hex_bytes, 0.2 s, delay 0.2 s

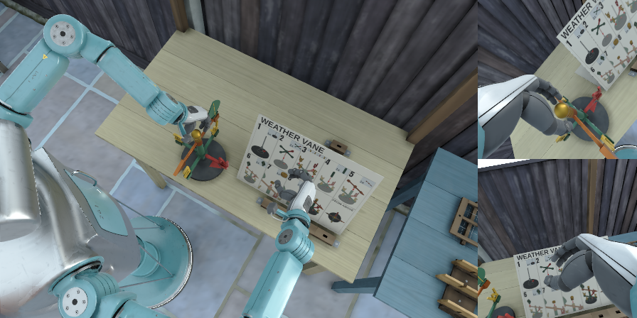R 118 933 290, -42 64 65, 84 0 54, 30, tips 15 24 124, 24 70 125, 7 70 125. L -146 1024 472, -12 97 -20, -66 -22 -72, 50, tips 15 -14 125, 24 -79 125, 6 -79 125. Base. Camera 1266, -1 94 35, 100 1 0

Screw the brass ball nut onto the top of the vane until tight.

8D47389A78348F67BA7A58008008008008008008008008007C881271D8299188247AA800800800800800800800800800800800800
